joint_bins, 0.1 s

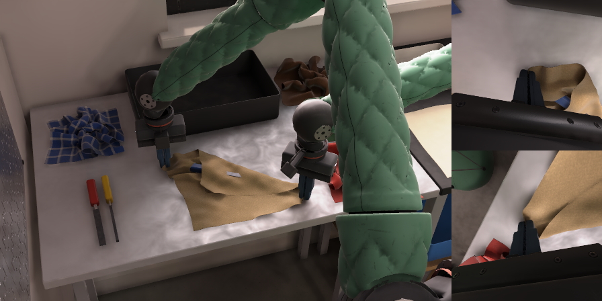R joints 103 2 -100 107 -81 77 -47, 538 259 17, 0 0 -100, 50 86 0, 2. L joints 132 -3 138 106 48 47 -63, 676 575 14, 0 -3 -100, 9 -100 3, 2. Torso joints 550. Camera -356 519 943, 75 -7 -66, -9 -100 0

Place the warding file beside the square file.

128 128 128 128 128 128 128 1 128 124 124 129 131 132 135 3 128
